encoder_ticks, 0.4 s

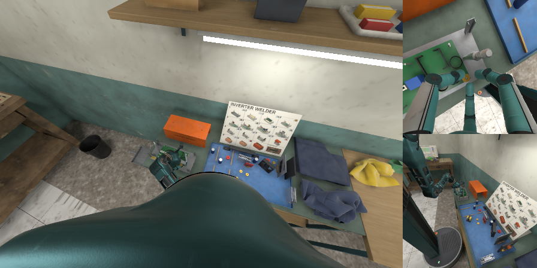R joints -53 -1 101 -35 -71 -159, 357 188 59, 17 -34 -93, -89 -45 0, 23, tips 0 -20 152, 17 10 152, -17 10 152. Torso joints 791. Base. Camera 98 13 852, 53 10 -84, 19 -98 0
1443,2036,3195,1651,1236,240,23,0,-20,152,17,10,152,-17,10,152,791,0,0,2048

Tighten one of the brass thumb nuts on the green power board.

1434,2037,3155,1655,1267,186,24,0,-20,153,17,10,152,-18,10,152,791,0,0,2048
